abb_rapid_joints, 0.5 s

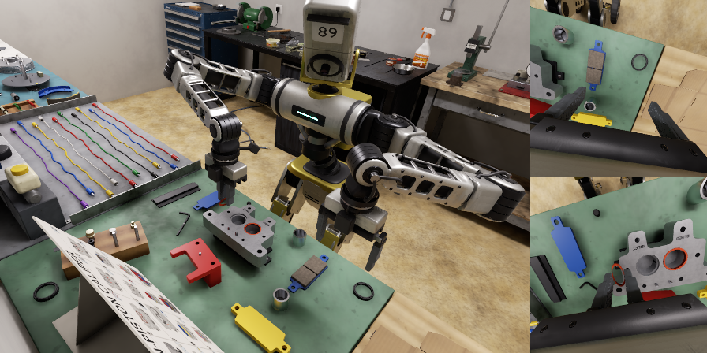R joints 112 20 -108 103 -72 77 -102, 398 -38 103, 0 0 -100, 2 100 0, 21. L joints 94 70 -77 114 98 -105 45, 380 310 154, 0 0 -100, 0 100 0, 110. Torso joints 361. Base. Camera 884 500 664, -64 -53 -56, -67 74 6
T_ROB_R: MoveAbsJ [111.5,20.4,-107.7,103.1,-72.3,76.6,-101.7], vmax, fine, tool0;
T_ROB_R: g_MoveTo 21.1;
T_ROB_L: MoveAbsJ [93.7,69.7,-76.6,113.9,98.3,-104.7,45.4], vmax, fine, tool0;
T_ROB_L: g_MoveTo 110.0;
Set_torso [360.6];
Set_base [0.0,0.0,0.0];

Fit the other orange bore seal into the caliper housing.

T_ROB_R: MoveAbsJ [109.4,9.8,-107.3,94.2,-71.6,75.5,-100.0], vmax, fine, tool0;
T_ROB_R: g_MoveTo 19.8;
T_ROB_L: MoveAbsJ [93.6,69.7,-76.7,113.9,98.3,-104.6,45.3], vmax, fine, tool0;
Set_base [-0.2,0.0,0.0];
